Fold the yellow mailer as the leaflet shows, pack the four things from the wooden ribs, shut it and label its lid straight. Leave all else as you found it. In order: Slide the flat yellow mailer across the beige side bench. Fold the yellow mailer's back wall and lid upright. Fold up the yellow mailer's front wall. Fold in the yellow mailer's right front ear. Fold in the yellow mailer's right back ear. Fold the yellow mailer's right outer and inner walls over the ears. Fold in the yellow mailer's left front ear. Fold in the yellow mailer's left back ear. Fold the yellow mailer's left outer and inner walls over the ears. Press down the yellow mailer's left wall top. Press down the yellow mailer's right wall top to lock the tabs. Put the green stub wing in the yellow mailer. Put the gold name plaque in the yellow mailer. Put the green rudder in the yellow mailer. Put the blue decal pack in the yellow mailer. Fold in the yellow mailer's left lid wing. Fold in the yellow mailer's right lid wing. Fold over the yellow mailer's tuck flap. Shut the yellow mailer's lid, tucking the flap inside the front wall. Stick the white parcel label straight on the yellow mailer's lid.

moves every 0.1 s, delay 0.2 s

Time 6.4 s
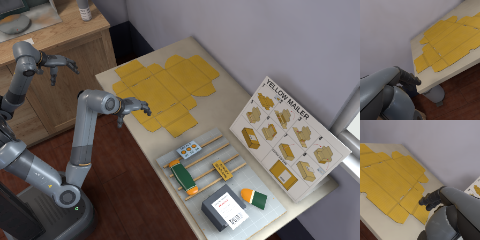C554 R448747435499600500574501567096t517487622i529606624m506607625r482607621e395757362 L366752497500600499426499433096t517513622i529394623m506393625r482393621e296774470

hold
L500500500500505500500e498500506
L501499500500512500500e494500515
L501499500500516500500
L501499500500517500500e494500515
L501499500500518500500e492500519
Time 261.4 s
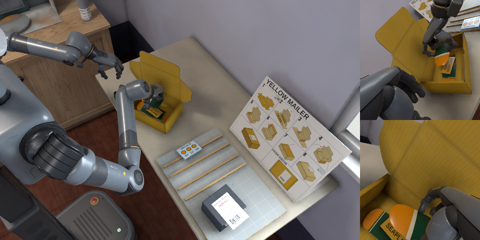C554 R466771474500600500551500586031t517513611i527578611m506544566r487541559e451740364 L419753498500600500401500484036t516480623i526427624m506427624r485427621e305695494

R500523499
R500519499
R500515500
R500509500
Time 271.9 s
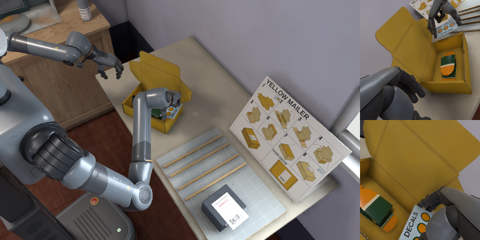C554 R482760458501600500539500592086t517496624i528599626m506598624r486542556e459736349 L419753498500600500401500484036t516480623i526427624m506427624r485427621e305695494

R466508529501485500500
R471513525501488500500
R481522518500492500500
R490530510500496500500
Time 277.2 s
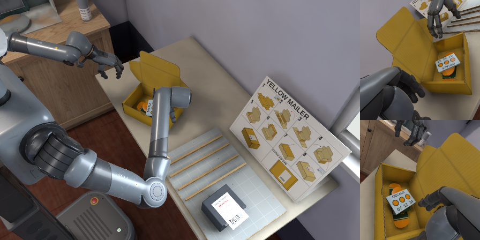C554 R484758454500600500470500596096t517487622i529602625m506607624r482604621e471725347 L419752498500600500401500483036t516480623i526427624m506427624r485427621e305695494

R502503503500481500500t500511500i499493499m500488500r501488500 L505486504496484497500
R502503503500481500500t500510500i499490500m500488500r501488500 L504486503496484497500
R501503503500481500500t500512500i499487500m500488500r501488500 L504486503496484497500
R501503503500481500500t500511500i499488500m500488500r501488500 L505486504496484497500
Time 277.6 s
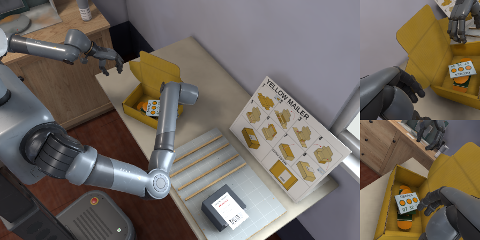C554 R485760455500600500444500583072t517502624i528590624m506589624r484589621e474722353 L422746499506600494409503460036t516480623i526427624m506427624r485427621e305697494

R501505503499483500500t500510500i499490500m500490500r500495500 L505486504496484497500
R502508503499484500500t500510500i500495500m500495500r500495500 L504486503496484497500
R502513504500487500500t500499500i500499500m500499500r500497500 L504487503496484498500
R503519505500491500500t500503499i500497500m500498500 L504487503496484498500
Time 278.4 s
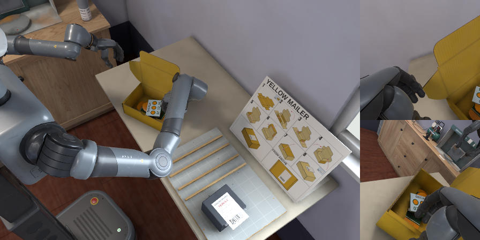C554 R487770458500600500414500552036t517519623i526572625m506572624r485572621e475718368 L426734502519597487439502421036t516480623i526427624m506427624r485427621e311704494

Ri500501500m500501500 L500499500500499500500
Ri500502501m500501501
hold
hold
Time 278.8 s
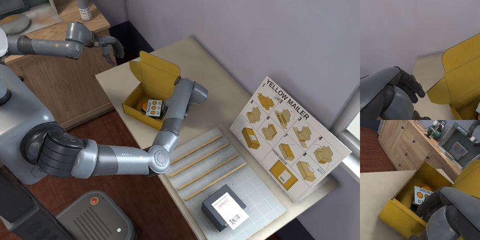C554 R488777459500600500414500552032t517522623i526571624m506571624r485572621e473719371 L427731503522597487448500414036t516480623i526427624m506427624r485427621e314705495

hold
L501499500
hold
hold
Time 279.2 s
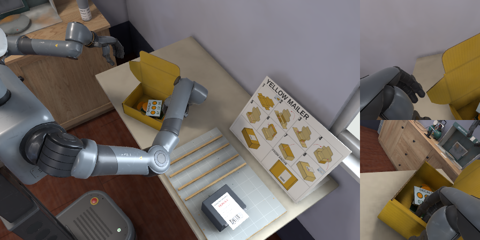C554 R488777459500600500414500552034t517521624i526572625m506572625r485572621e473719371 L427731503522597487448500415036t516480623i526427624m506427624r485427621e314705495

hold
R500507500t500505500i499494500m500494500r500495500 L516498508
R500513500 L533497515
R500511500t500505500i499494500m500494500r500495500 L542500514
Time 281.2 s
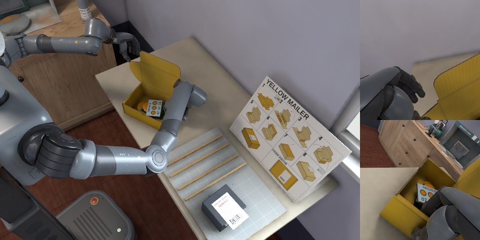C554 R488781460501600501414500552003t516534623i524553624m506554623r487553622e472720372 L444731507522597487448501415036t516480623i526427624m506427624r485427621e333708498

hold
hold
L504502503
L504503505
L504503505
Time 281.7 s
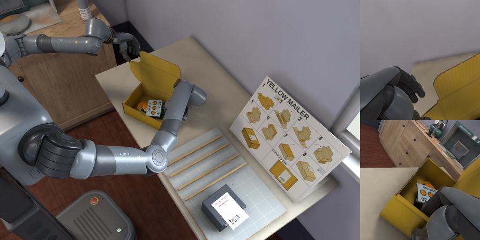C554 R488781460501600501414500551003t517534623i524553624m506554624r487553622e472720373 L444731507522597487448501415036t516480623i526427624m506427624r485427621e333708498

L504502504
hold
hold
L502519502500500500500
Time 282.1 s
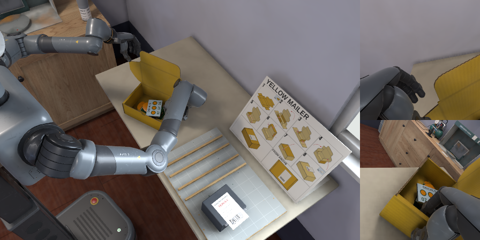C554 R488781460501600501414500551003t517534623i524553624m506554624r487553622e472720373 L445731508522597487448501415036t516480623i526427624m506427624r485427621e333708498

L503535502
L503539503
L503533503
L503521502
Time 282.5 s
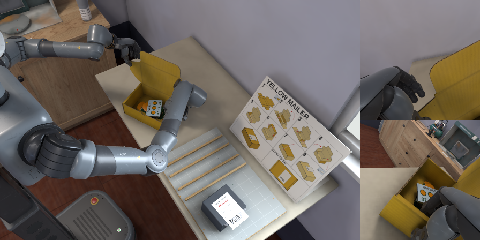C554 R488781460501600501414500551003t517534623i524553624m506553624r487553622e472720373 L445740508522597487448501415036t516480623i526427624m506427624r485427621e332710497

hold
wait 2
L502502503t500495500i500504500m500504500r500505500
hold
Li500504500m500504500
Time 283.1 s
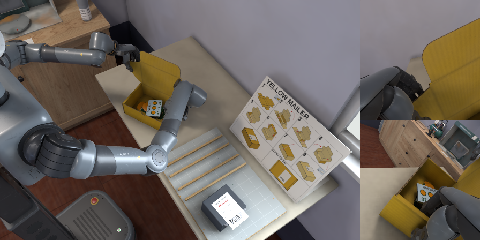C554 R488781460501600501414500551003t517534623i524553624m506553624r487553622e472720373 L445746508522597488448501415036t516480623i526427624m506427624r485427621e331714495

Lt500496500i500504500m500504500r500505500
L503502502500500500500t500496500i500504500m500504500r500505500
Li500504500m500504500
Lt500496500i500504500m500504500r500505500
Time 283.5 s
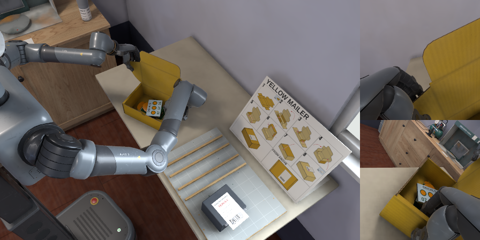C554 R488781460501600501414500551003t517534623i524553624m506553624r487553622e472720373 L445746508523597487448501415026t517475623i525432624m506432624r486432621e331714495

Lt500496500i500504500m500504500r500505500
Lt500496500i500504500m500504500r500505500
Lt500496500i500504500m500504500r500505500
Lt500496500i500504500m500504500r500505500
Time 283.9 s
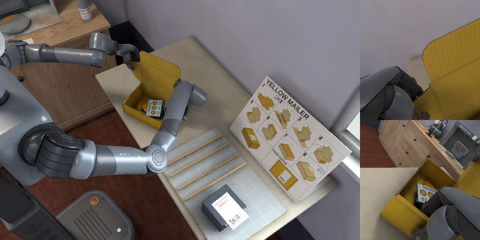C554 R488781460501600501414500551003t517534623i524553624m506554624r487553622e472720373 L445746508523597488448501415017t517470623i525437624m506437624r486439621e331714495

Lt500496500i500505500m500504500r500505500
Lt500496500i500505500m500504500r500505500
Lt500496500i500505500m500504500r500504500
Lt500496500i500505500m500504500
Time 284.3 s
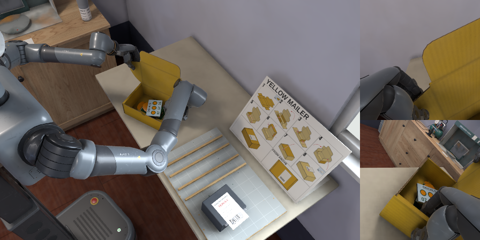C554 R488781460501600501414500551003t517534623i524553624m506554624r487553622e472720373 L445746508523597488448501415008t517466624i525441625m506441624r487444621e331714495

Lt500499500i500504500m500504500r500501500
Lt501494498i500503499m500501500r500502499
Lt502481493i499510496m500503498r500503499
Lt504469485i499516492m500506496r500505498
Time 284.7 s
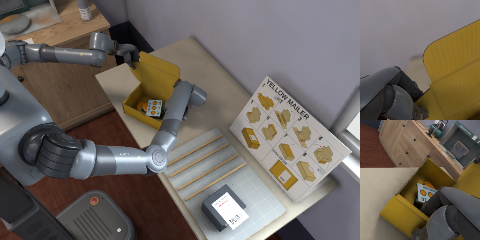C554 R488781460501600501414500551003t517534623i524553624m506554624r487553622e472720373 L445746508523597488448502415001t517463624i524446625m506446624r487447621e331714495

Lt505467483i499518490m500508495
Li498519490m500509495r500506497
hold
Lm500508496
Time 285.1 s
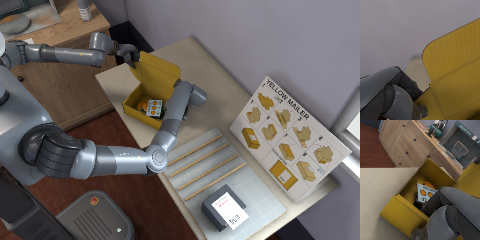C554 R488781460501600501414500551003t517534623i524553624m506554624r487553622e472720373 L445747508523597488448501415000t516460623i524446624m506447624r487448621e331714495

Lr500505498
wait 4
L502501501500495500500
L501502499499488500500
L500502498499483500500
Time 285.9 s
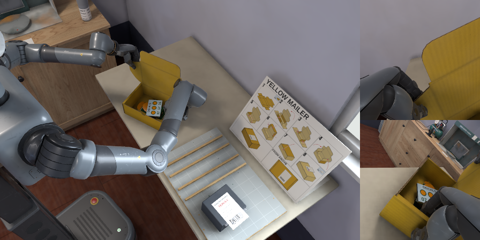C554 R488781460501600501414500551003t517534623i524553624m506553624r487553622e472720373 L445747508523597488449502414000t517460623i524446624m506447624r487448621e331714495

L500502497500481500500e513507496
L501502497500480501500
L501502497499481501500
L501502497499481500500
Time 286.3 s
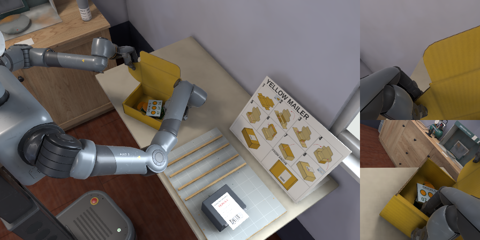C554 R488781460501600501414500551003t517534623i524553624m506554624r487553622e472720373 L444746506526596494472502404000t516460623i524447624m506447624r487447621e335717493

L502502497500481500500
L502503497500480500500
L503503497499480500500
L503503497499481501500e523506493
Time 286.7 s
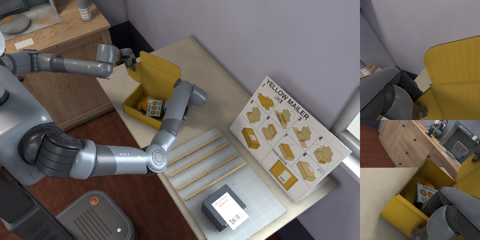C554 R488781460501600501414500551003t517534623i524553624m506554624r487553622e472720373 L444746504526596502500502400000t516460623i524447624m506447624r487447621e343721490

L503503497499481501500
L504503498499482500500
L507502497499485499500e517480512
L505503498499487500500e512452533
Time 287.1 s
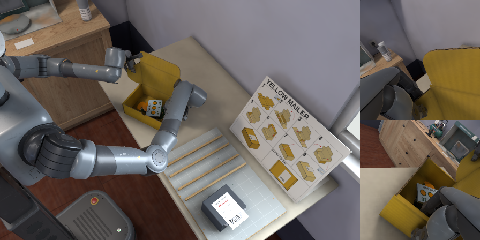C554 R488781460501600501414500551003t517534623i524553624m506554624r487553622e472720373 L444746502524597509528501404000t516460623i524447624m506447624r487447621e353724486

L502503501500490501500e509458526
L502503502499495501500
L502503503499498500500
hold
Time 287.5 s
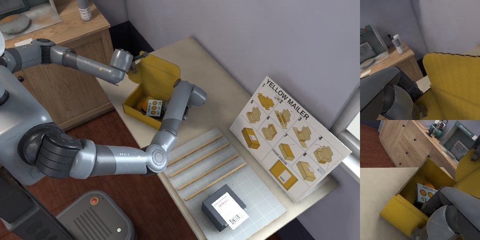C554 R488781460501600501414500551003t517534623i524553624m506553624r487553622e472720373 L445746500523596514544502410000t516460623i524447624m506447624r487447621e359712494

hold
Lt504478491i499512495m500505498r500505498
Lt501495498i500503499m500501499r500501500
Lt500501500i500499500m500499500r500499500
Lt500501500i500498500m500498500r500498500
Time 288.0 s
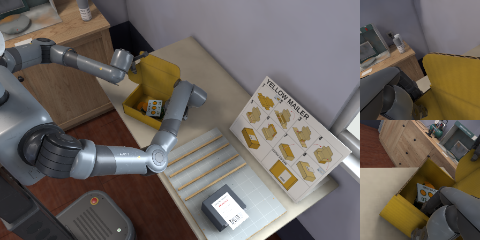C554 R488781460501600501414500551003t517534623i524553624m506553624r487553622e472720373 L445746500523596513545502411000t516460623i524447624m506447624r487447621e359711494

Lt500501500i500498500m500498500r500498500
Lt500501500i500497500m500498500r500498499
Lt501506500i501493500m500493500r500497498
Lt501512500i501487500m500487500r499490499
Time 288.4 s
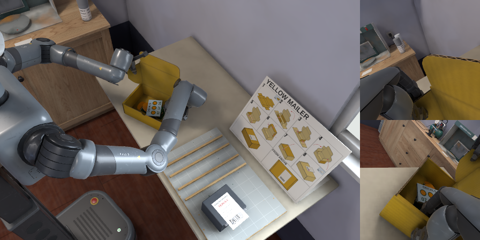C554 R488781460501600501414500551003t517533623i524553624m506553624r487553622e472720373 L444746501523596513545501411002t516463623i524445624m506444624r487444622e359711494

Lt501516500i502483500m500483500r499484499
Lt500518500i502481500m500482500r498479499
Lt500519500i502481501m500483501r498476498
Lt500519500i502482500m500482500r497472497
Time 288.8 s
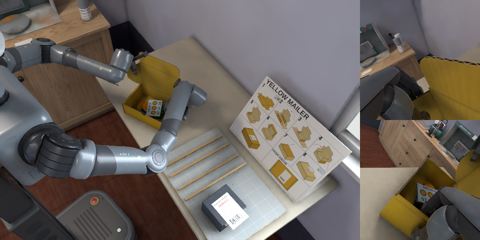C554 R488781460501600501414500551003t517533623i524553624m506553624r487553622e472720373 L445747501523596513545501411024t517473623i525433624m506432624r486433621e359711494

Lt500519500i502482500m500482500r498481500
Lt500517500i502483500m500481500r499488501
Lt500516498i501488500m500484500r500494502
L503502502t500511498i501494499m500489500
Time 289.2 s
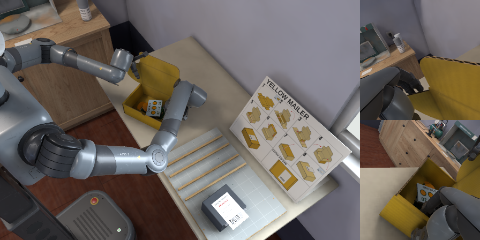C554 R488781460501600501414500551003t517534623i524553624m506553624r487553622e472720373 L445747501523596513545501411064t517493624i527413625m506413624r483405619e359711494

Li500495499r500496501
Lr500497500
hold
Lr500499500
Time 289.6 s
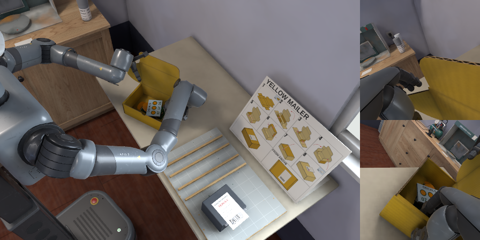C554 R488781460501600501414500551003t517534623i524553624m506553624r487553622e472720373 L445747500523596513545501411096t516513622i529397624m506394625r482395621e359711494

hold
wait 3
L501503500499502500500
L497504494498509500500
L494506488498516501500e480496507
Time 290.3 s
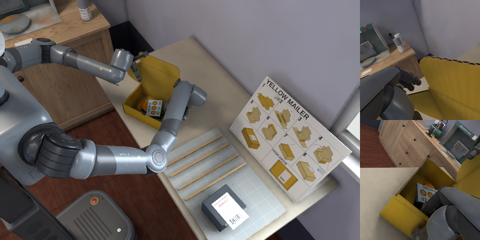C554 R488781460501600501414500551003t517534623i524553624m506553624r487553622e472720373 L445747500523596513545501411096t516513622i529394623m506393625r482393621e359711494

L492507485498518501500
L492507485498518501500
L492506487497518501500
L492506489497518501500
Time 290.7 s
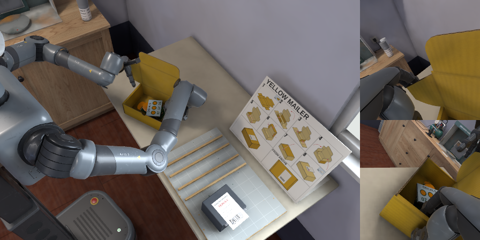C554 R488781460501600501414500551003t517533623i524553624m506553624r487553622e472720373 L441748494525597505524499403096t516513622i529394623m506393625r482393621e352710496

L493506491497518501500
L493506494497518501500e476489505
L493506497497518501500e475487505
L493506500497518502500e476487503
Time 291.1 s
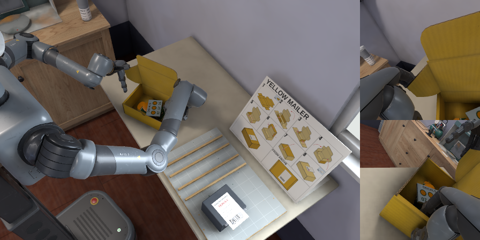C554 R488781460501600501414500551003t517533623i524553624m506553624r487553622e472720373 L437750488524597495496496400096t516513622i529393623m506393625r482393621e341708498

L494505503497517502500e477487502
L494505505497517502500i500501500e477485502
L494505506497518502500e479485501
L495504507497518502500e481483501
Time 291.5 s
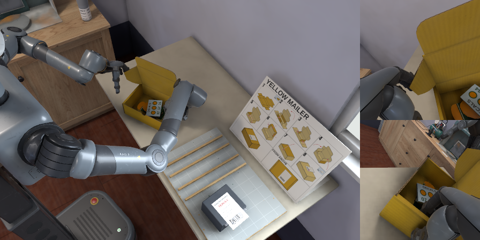C554 R488781460501600501414500551003t517533623i524553624m506553624r487553622e472720373 L432751488519597486470492405096t516513622i529393623m506393625r482393621e331702500

L495504508497518502500i500502501
L496504508497518503500i500504501
L496505508497517503500i499506502
L499504505499516502500i499507502
